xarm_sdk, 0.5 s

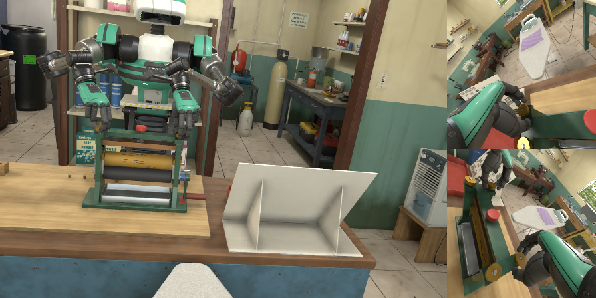R 606 -130 277, 0 -2 -100, 76 65 -1, 32, tips 15 23 124, 23 71 125, 6 69 124, -10 43 57, -22 42 52. L 605 121 280, 0 0 -100, -93 -37 0, 34, tips 15 -22 124, 25 -70 126, 6 -71 126, -10 -42 58, -22 -42 52. Base. Camera 1789 88 630, -94 14 -31, 11 99 12
right.set_servo_cartesian([606.2, -130.4, 277.0, -179.5, 0.8, 130.4])
right.set_gripper_position(286)
right.move_thumb(15.5, 22.7, 124.2)
right.move_index(23.3, 70.7, 124.9)
right.move_middle(6.1, 69.2, 124.2)
right.move_ring(-10.1, 43.1, 56.7)
right.move_little(-21.9, 41.9, 51.7)
left.set_servo_cartesian([605.0, 120.5, 279.8, -179.9, 0.1, -68.2])
left.set_gripper_position(299)
left.move_thumb(14.6, -21.9, 124.5)
left.move_index(24.5, -70.2, 125.5)
left.move_middle(6.0, -71.0, 125.9)
left.move_ring(-9.6, -42.1, 58.1)
left.move_little(-22.4, -41.8, 52.3)
base.move(0.0, 0.0, 0.0)

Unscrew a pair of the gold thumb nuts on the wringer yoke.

right.set_servo_cartesian([607.3, -127.5, 278.8, -180.1, 0.3, 66.4])
right.set_gripper_position(243)
right.move_thumb(15.4, 26.7, 124.1)
right.move_index(23.3, 69.0, 124.9)
right.move_middle(6.1, 67.7, 124.9)
right.move_ring(-10.0, 40.7, 65.9)
right.move_little(-21.3, 38.8, 59.4)
left.set_servo_cartesian([604.6, 121.4, 279.8, -179.9, -0.1, -132.4])
left.set_gripper_position(251)
left.move_thumb(15.2, -27.9, 123.4)
left.move_index(23.5, -69.5, 124.5)
left.move_middle(6.0, -68.5, 124.7)
left.move_ring(-9.5, -40.4, 66.3)
left.move_little(-20.6, -38.9, 59.7)
